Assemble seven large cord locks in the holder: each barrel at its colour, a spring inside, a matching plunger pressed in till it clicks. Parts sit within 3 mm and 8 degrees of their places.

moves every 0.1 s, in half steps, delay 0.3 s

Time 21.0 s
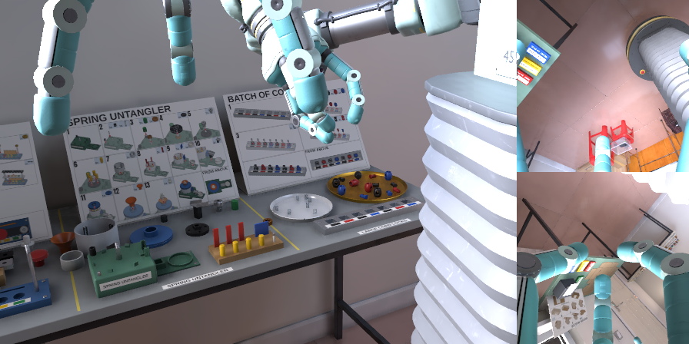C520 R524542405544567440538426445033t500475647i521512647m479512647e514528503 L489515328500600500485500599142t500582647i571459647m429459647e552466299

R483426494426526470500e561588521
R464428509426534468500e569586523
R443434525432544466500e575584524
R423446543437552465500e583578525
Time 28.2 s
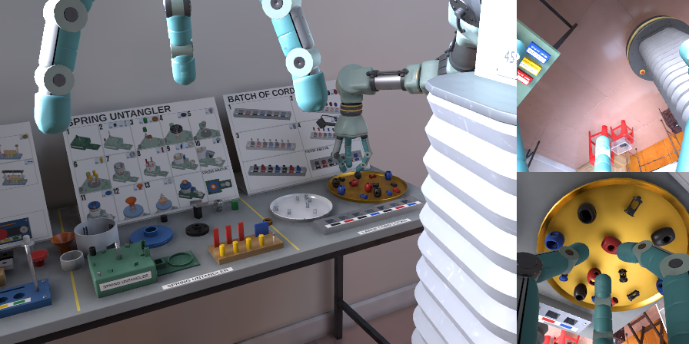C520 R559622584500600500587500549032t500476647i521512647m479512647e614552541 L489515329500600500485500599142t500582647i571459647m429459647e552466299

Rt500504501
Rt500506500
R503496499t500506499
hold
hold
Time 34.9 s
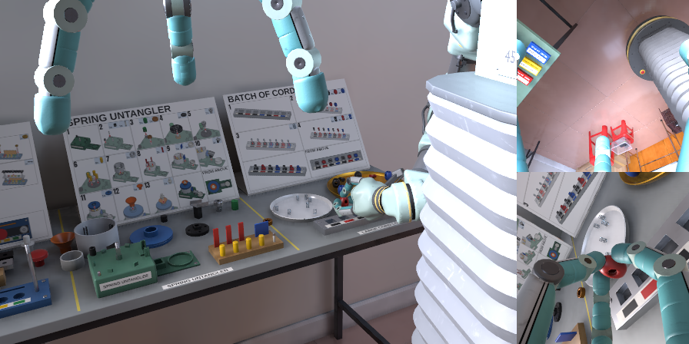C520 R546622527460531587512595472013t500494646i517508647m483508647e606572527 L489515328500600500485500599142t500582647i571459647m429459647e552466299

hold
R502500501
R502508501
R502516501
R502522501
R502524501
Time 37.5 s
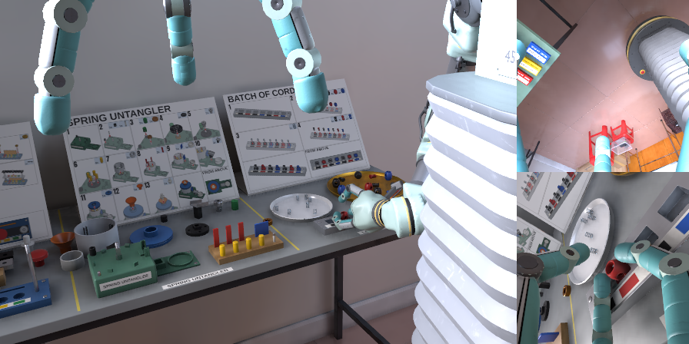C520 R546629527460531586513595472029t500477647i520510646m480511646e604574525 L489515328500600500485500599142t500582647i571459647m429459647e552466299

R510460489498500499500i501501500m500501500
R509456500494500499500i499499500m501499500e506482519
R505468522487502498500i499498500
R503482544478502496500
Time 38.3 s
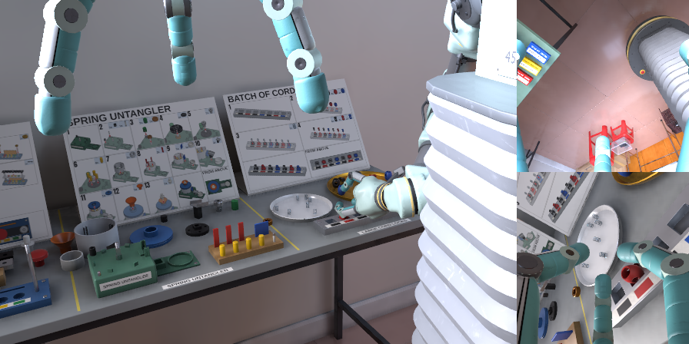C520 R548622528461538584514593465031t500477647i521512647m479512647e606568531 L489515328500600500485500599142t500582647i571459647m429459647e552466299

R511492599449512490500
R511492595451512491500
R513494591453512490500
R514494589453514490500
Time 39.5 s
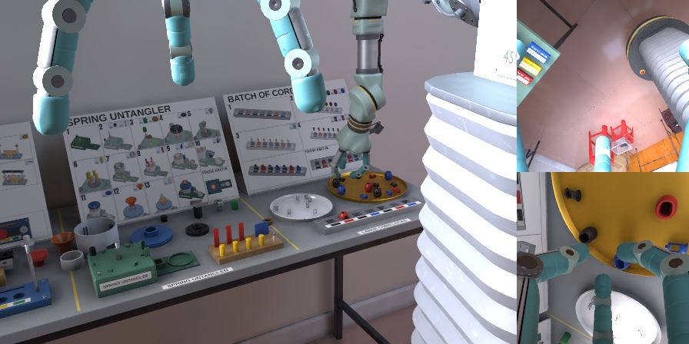C520 R554622575483592535509537408031t500477647i521512647m480512647e567497553 L488515329500600500485500599142t500582647i571459647m429459647e552466299

R538496568475520492500
R538496559479520492500
R537496552483518494500
R532496540487514494500
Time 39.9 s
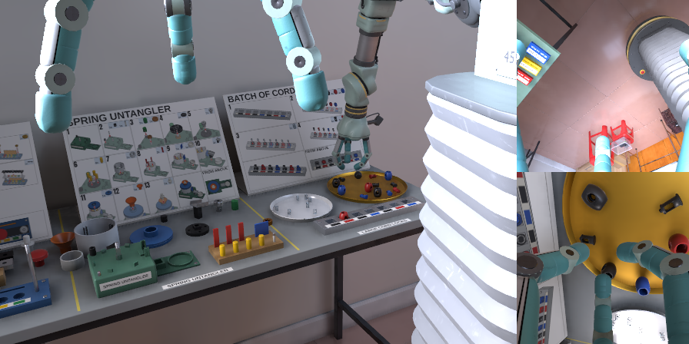C520 R560622592493599514499514401031t500477647i521512647m480512647e575500555 L489515329500600500485500599142t500582647i571459647m429459647e552466299

R527496531491512496500
R519496520495508497500
R514496512496506498500
R509496504
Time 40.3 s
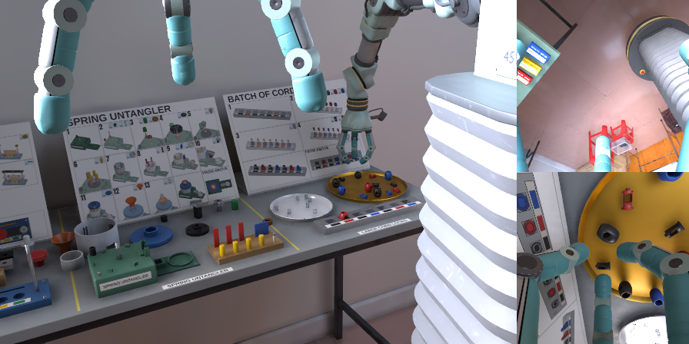C520 R566622601499600503488503401031t500477647i521512647m480512647e578509555 L488515329500600500485500599142t500582647i571459647m429459647e552466299

hold
hold
R503496499
hold
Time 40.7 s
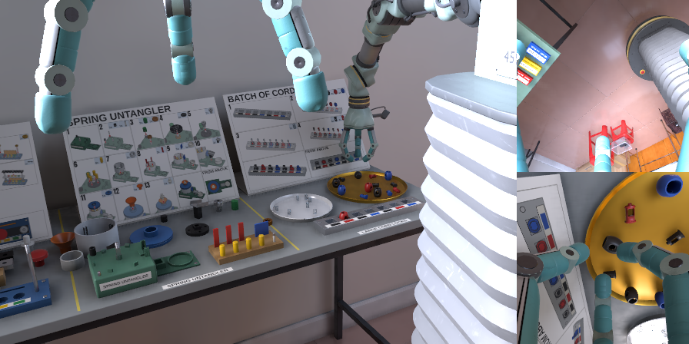C520 R568622605500600500484500401031t500477647i521512647m480512647e580514555 L489515329500600500485500599142t500582647i571459647m429459647e552466299

R503494499
R503482499
R504466497
R504440493
R505418485
R505404462
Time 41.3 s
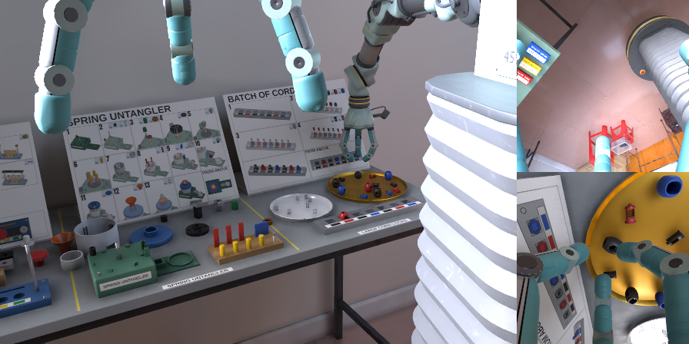C520 R568621605500600500484500401031t500477647i521512647m480512647e580513555 L489515329500600500485500599142t500582647i571459647m429459647e552466299

R511402432
R519416398e474366472
R526434375e487376467
R529460358e501402471
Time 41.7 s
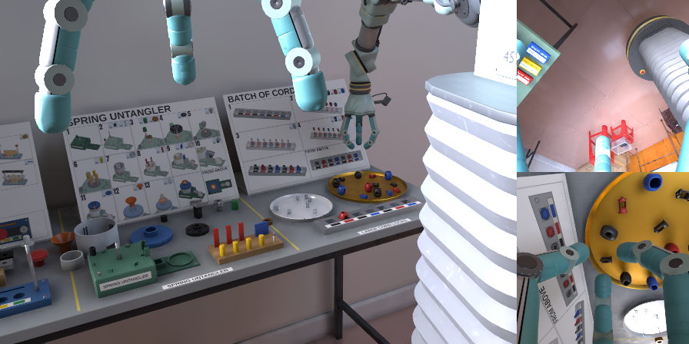C520 R569610603500600500484500401031t500477647i521512647m480512647e575499555 L488515329500600500485500599142t500582647i571459647m429459647e552466299

R528480353e513428478
R528494353e520450486
R527498355
R524498360
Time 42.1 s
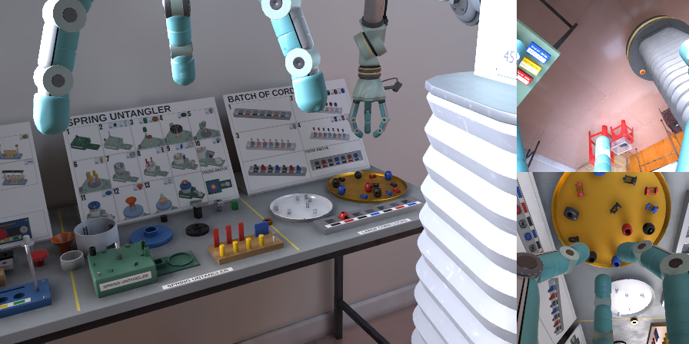C520 R572597583500600501484501401031t500477647i521512647m480512647e573476550 L488515329500600500485500599142t500582647i571459647m429459647e552466299

R524498369
R520498396
R514496427
R509496460
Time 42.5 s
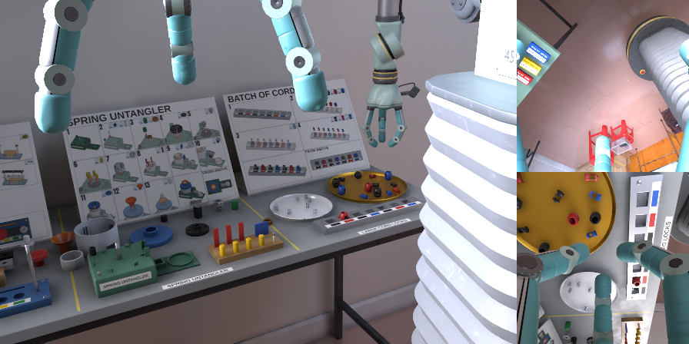C520 R576597558500600501484501401031t500477647i521512647m480512647e578468548 L489515329500600500485500599142t500582647i571459647m429459647e552466299

hold
hold
hold
hold
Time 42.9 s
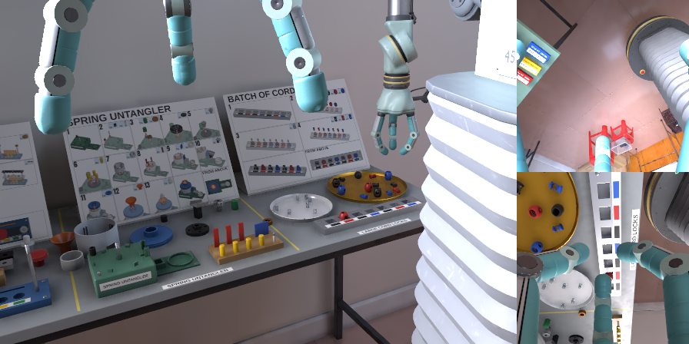C520 R578597543500600500484500401031t500477647i521512647m480512647e582468548 L489515329500600500485500599142t500582647i571459647m429459647e552466299

R503498499
R501498498
R496500498502498501500
R489504499504498502500
R481508502505496503500e499514506
R474512503507494504500e496518507
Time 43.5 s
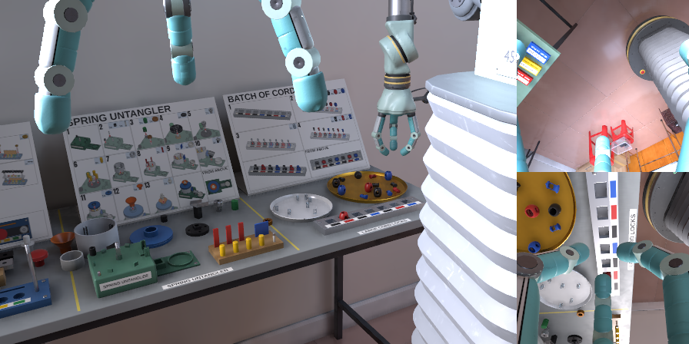C520 R578597542500600500484500401031t500477647i521512647m480512647e582468548 L489515329500600500485500599142t500582647i571459647m429459647e552466299

R467516504509492504500e489524508
R460518500511490505500e485528508
R453520499513490504500e484534510
R447522499513490504500e486540511
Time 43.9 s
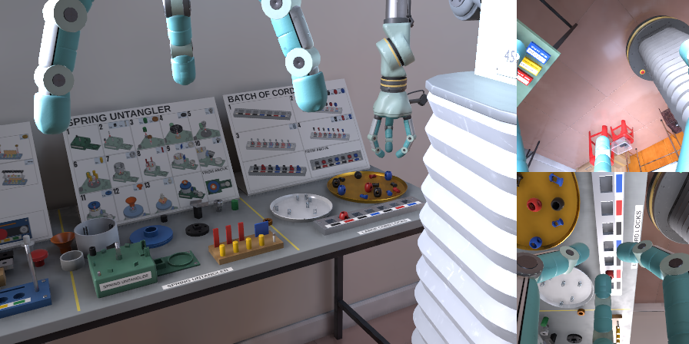C520 R575599543499600503486503401031t500477647i521512647m480512647e581470549 L488515329500600500485500599142t500582647i571459647m429459647e552466299

R445524495514490503500e483544512
R441522493516490503500e481548511
R441522489517488502500e483554512
R440520486516488499500
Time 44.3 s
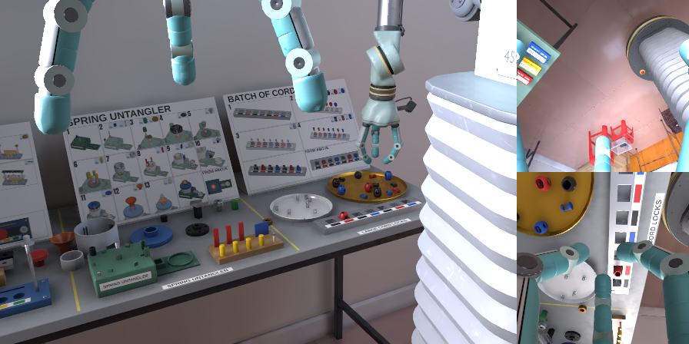C520 R567603543496599510492509401031t500477647i521512647m480512647e579475551 L488515329500600500485500599142t500582647i571459647m429459647e552466299

R442518482517488497500
R446514478516490495500
R451510473515490492500
R456506472513490491500
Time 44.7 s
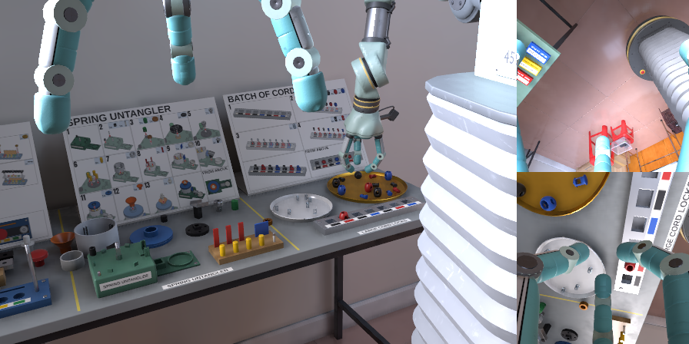C520 R557607543495598518498517402031t500477647i521512647m480512647e576484553 L488515329500600500485500599142t500582647i571459647m429459647e552466299

R462502468511488487500
R469496467511488483500
R475490465508488479500
R478486463503486479500
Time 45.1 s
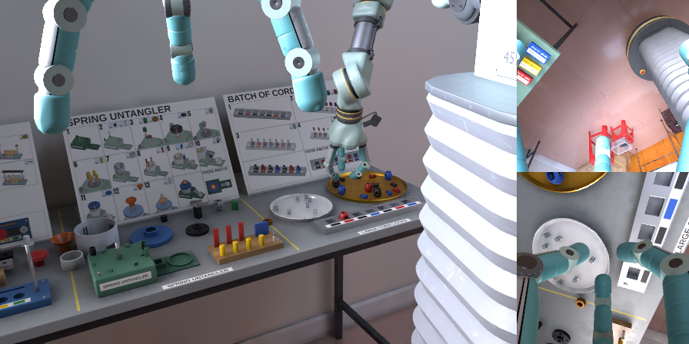C520 R546610539498596527506527404031t500477647i521512647m480512647e574496554 L488515329500600500485500599142t500582647i571459647m429459647e552466299

R479486461498484481500e509584495
R476488459491486487500e521588495
R476492459487488491500e533600492
R473492464483492498500e541598489
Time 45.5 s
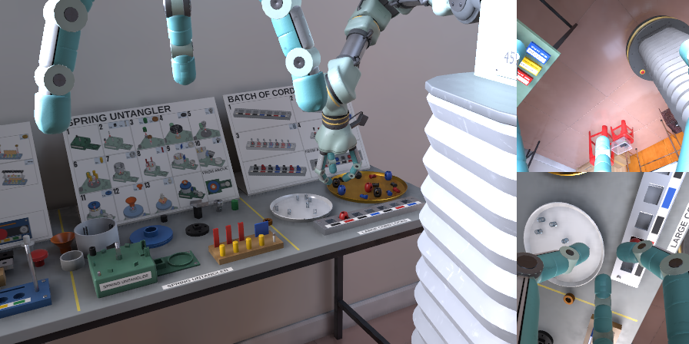C520 R541609533506595532516530406031t500477647i521512647m480512647e575509555 L488515329500600500485500599142t500582647i571459647m429459647e552466299

R474492472481496502500e546598485
R478490482482498505500e549592482
R486490493481502506500e556590476
R494490504483504507500e560584474
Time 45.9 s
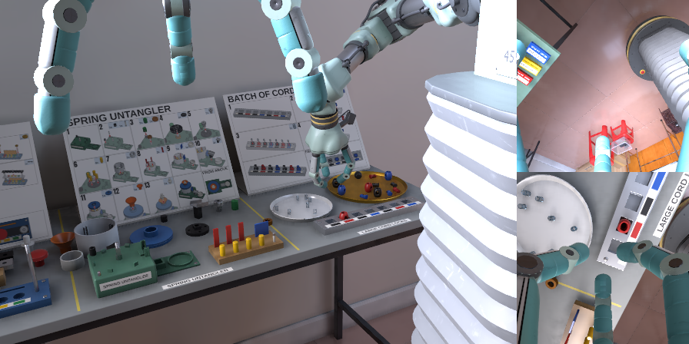C520 R536608525510596526526522406031t500477647i521512647m480512647e579524554 L488515329500600500485500599142t500582647i571459647m429459647e552466299

R503490517485508508500e563576471
R511492528487512509500e567570468
R523494536487516509500e568562466
R532494543488518510500e571556464
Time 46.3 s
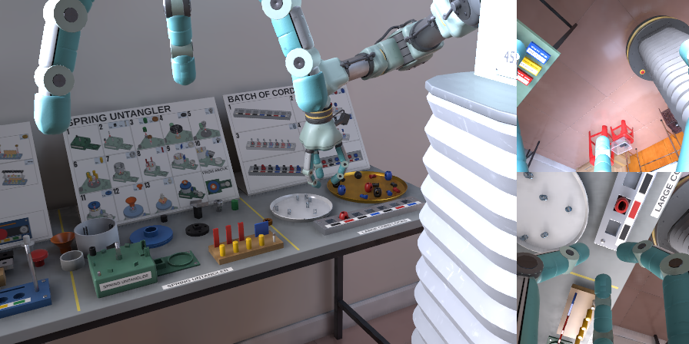C520 R533607523508599514525512404031t500477647i521512647m480512647e589540550 L488515329500600500485500599142t500582647i571459647m429459647e552466299

R542496550492518507500e570548463
R553496555493518505500e570542463
R561496557496520505500e568534462
R568498556496520503500e566530461
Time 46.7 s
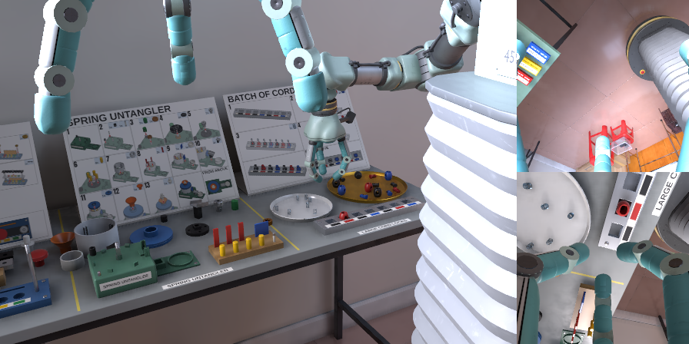C520 R536606529503600505516504401031t500477647i521512647m480512647e602551544 L489515329500600500485500599142t500582647i571459647m429459647e552466299

R573496551496520503500e563524462
R576496549499518502500e561520463
R578496545500516500500e554514467
R575496542501516498500e549510468
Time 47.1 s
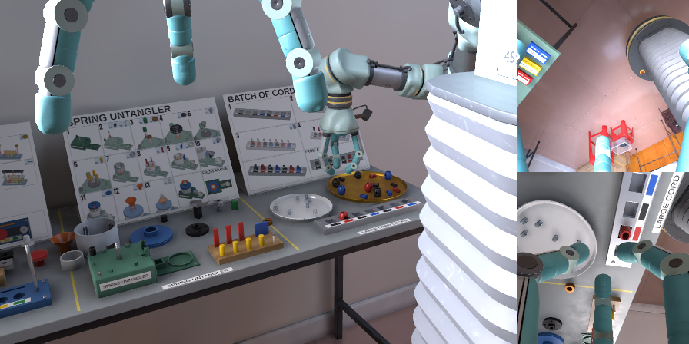C520 R545605539500600500504500400031t500477647i521512647m480512647e615558537 L489515329500600500485500599142t500582647i571459647m429459647e552466299

R573496538501514498500e543508472
R567496531501514498500e539506475
R559494525500512500500e534504477
R552494521501510498500e529500481
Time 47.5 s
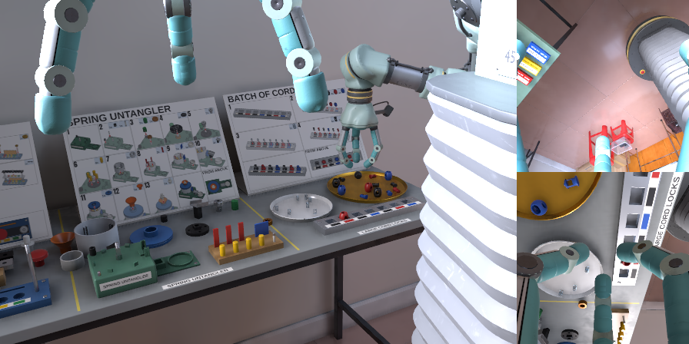C520 R559605547499600499494499400031t500477647i521512647m480512647e626561530 L489515329500600500485500599142t500582647i571459647m429459647e552466299

R541494516e520500486
R530496511501504498500
R520496505
hold
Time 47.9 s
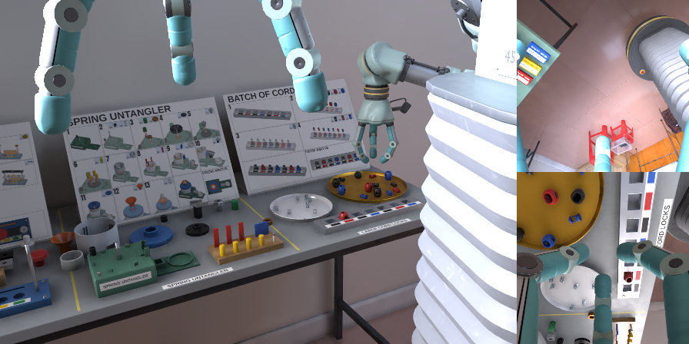C520 R568605552499600499487499401031t500477647i521512647m480512647e632562526 L489515329500600500485500599142t500582647i571459647m429459647e552466299

hold
R503498499
hold
hold
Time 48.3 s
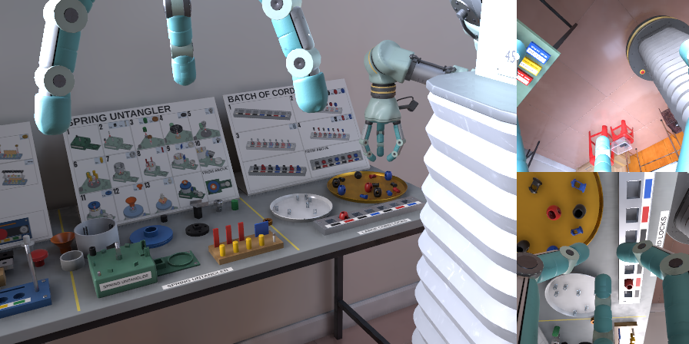C520 R573604554500600500484500401031t500477647i521512647m480512647e635562524 L489515329500600500485500599142t500582647i571459647m429459647e552466299

R500498513502502501500
R499498533
R495496564e464506518
R493496592
R489496613e439492542
R490500624e436482549
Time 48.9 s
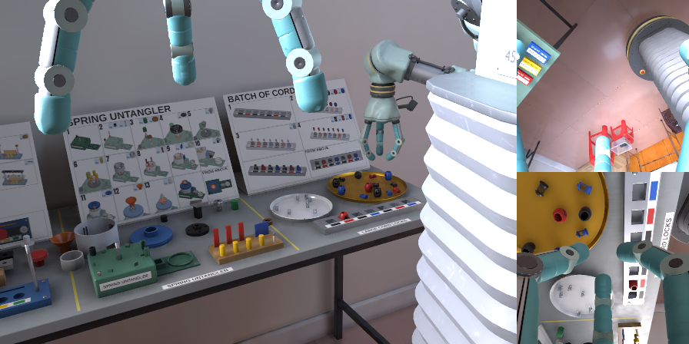C520 R573604557500600500484500401031t500477647i521512647m480512647e634562525 L489515329500600500485500599142t500582647i571459647m429459647e552466299

R490514629
R489532626
R490552615
R491566605
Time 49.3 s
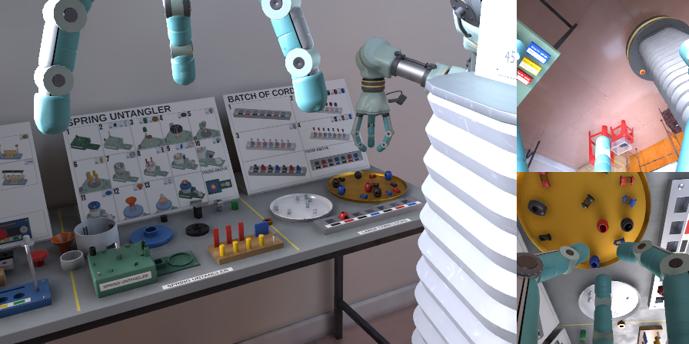C520 R571605577500600500483500401031t500477647i521512647m480512647e624561531 L488515329500600500485500599142t500582647i571459647m429459647e552466299

R493568586
R496560567
R499540542
R503520521
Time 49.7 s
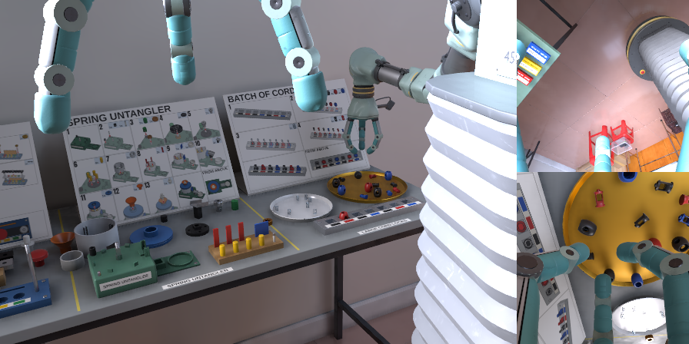C520 R569615597500600499483499401031t500477647i521512647m480512647e607560537 L488515329500600500485500599142t500582647i571459647m429459647e552466299

hold
hold
hold
Rt500502500i501501500m499500500
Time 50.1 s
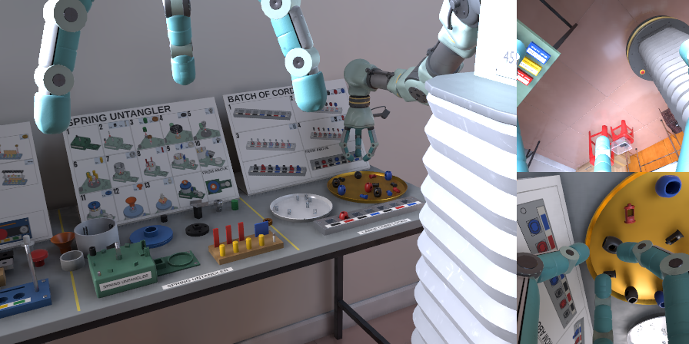C520 R569622605500600499484499401031t500477647i521512647m480512647e598556541 L488515329500600500485500599142t500582647i571459647m429459647e552466299

Rt500504501
hold
Rt500505501
Rt500506499
hold
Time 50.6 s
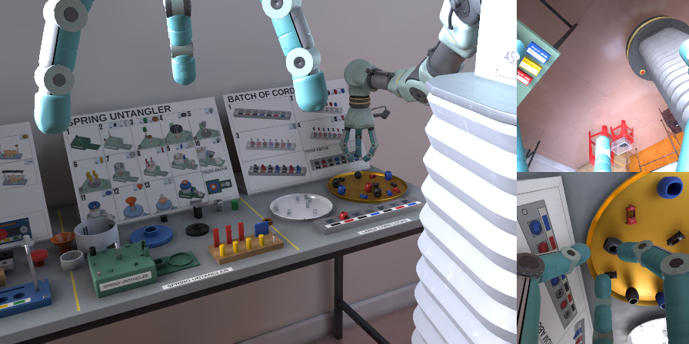C520 R569622605500600500484500401031t500478647i521512647m479512647e598557541 L489515329500600500485500599142t500582647i571459647m429459647e552466299

Rt500503499
hold
Rt500501500
hold
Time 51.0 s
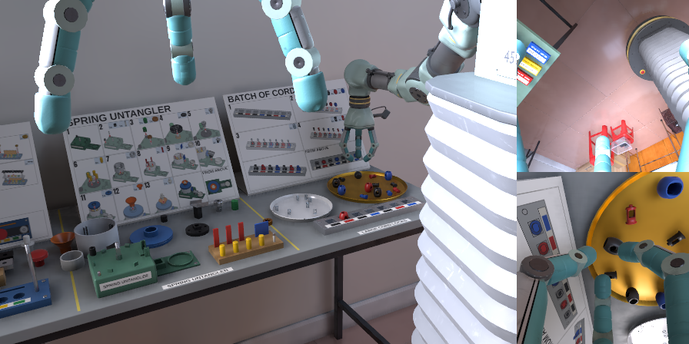C520 R569622605500600500484500401027t500485647i521513647m479512647e598557541 L489515329500600500485500599142t500582647i571459647m429459647e552466299

hold
R502514496
R502532496500502500500
R503544495500504500500
R502540496
R502534496502502501500
R502530496
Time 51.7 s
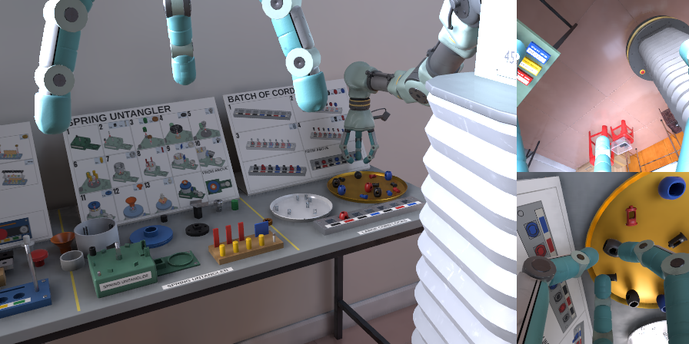C520 R569624605500600500483500401026t500486647i521513647m479512647e598557541 L489515329500600500485500599142t500582647i571459647m429459647e552466299

R504524497
R503516499
R501506498
hold
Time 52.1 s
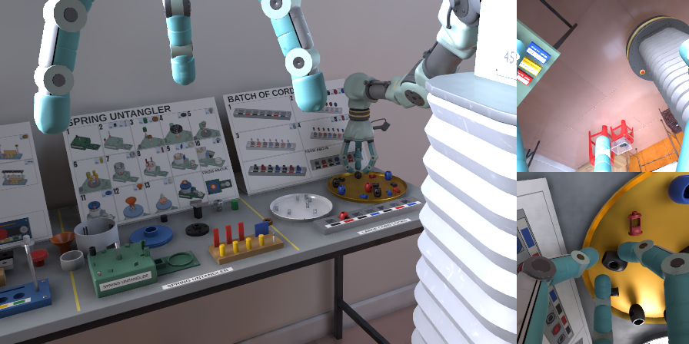C520 R569631604500600500482500402026t500486647i521513647m479512647e595558540 L488515329500600500485500599142t500582647i571459647m429459647e552466299

Rt500498501
R503498499
Rt500497501
hold
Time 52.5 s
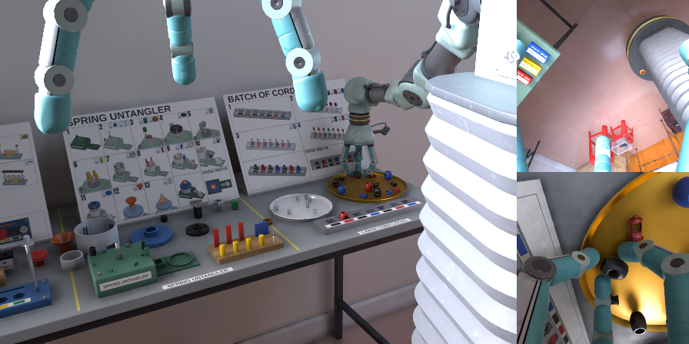C520 R569634604500600501482501402025t500487646i521513647m479512647e594558540 L489515329500600500485500599142t500582647i571459647m429459647e552466299

Rt500497501
Rt500498500
Rt500500499
Rt500502499
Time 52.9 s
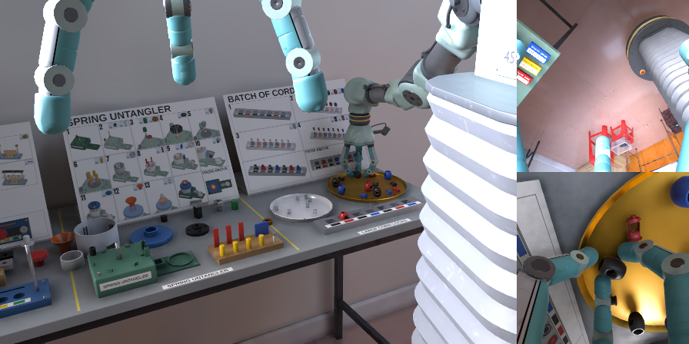C520 R569634604500600501482501402027t500485647i521513647m479512647e594558540 L489515329500600500485500599142t500582647i571459647m429459647e552466299

Rt500503500i498498500m503499500
Rt500504500i495497500m505497500
Rt500504500
Rt500505500i495497500m505497500
Rt500505500i499500499m501500499
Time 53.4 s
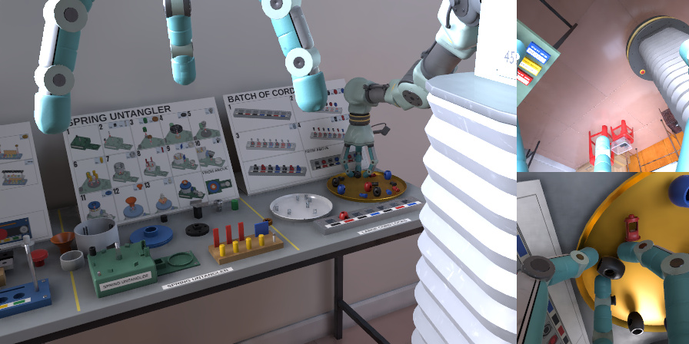C520 R569634604500600501482501402024t500487647i521512647m480512647e594558540 L488515329500600500485500599142t500582647i571459647m429459647e552466299

Rt500505500i500500499
Rt500502498i494497497m506497497
Ri493496497m508496497
Ri492496498
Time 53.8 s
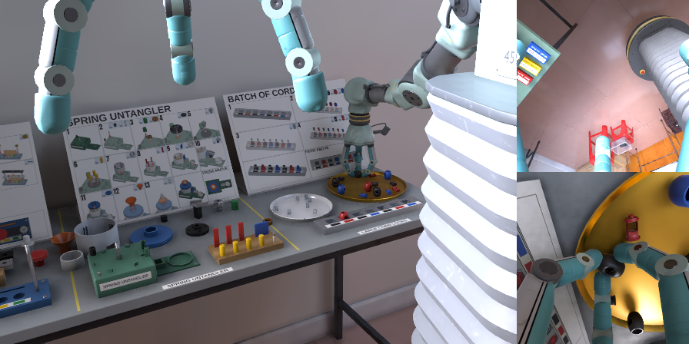C520 R569634604500600501482501402017t500492647i518510647m482510647e594558540 L489515329500600500485500599142t500582647i571459647m429459647e552466299

Rt500502499i494498498m506498498e500492504
Re506484510
Ri493499498e513476515
Re515472519
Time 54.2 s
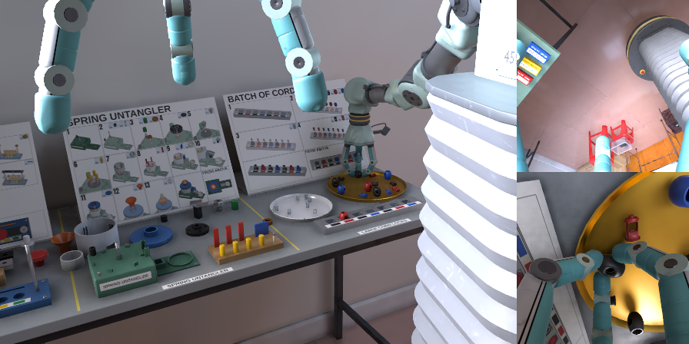C520 R569634604500600501482501402015t500492646i518509647m483508646e594558540 L488515329500600500485500599142t500582647i571459647m429459647e552466299

Re515472519
Rm507499498e511470519
Re506470519
R503488499
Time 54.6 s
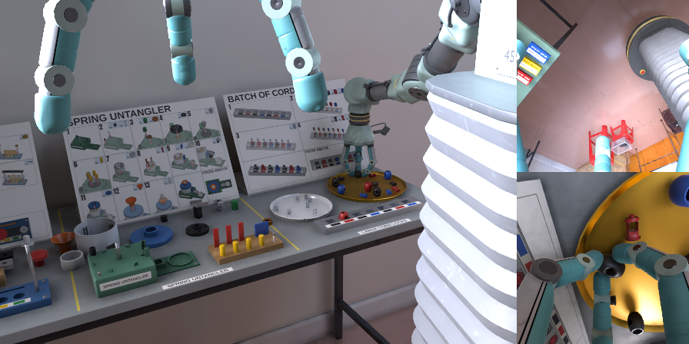C520 R569634604500600501482501402015t500492646i517509647m483509646e596554542 L489515329500600500485500599142t500582647i571459647m429459647e552466299

R503474499e518472513
R502454496499500502500
R503438495
R502438487503498504500
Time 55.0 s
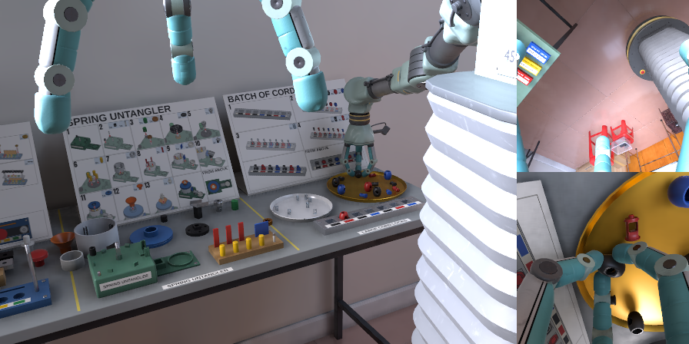C520 R569634604500600501482501402015t500492646i517509647m483509647e598549545 L489515329500600500485500599142t500582647i571459647m429459647e552466299

R503454477509494504500
R506474461519490507500
R508488444526486511500e607496472
R509494427536482513500
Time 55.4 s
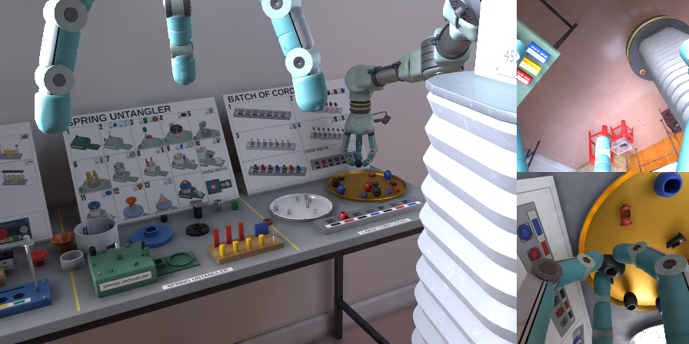C520 R569624603499600502482502402015t500492646i517509647m483509647e606543548 L489515329500600500485500599142t500582647i571459647m429459647e552466299

R508496411541478516500t500501500i493499498
R508496402548476517500
R506498398550476516500e601558403
R506498398551476514500e587574387
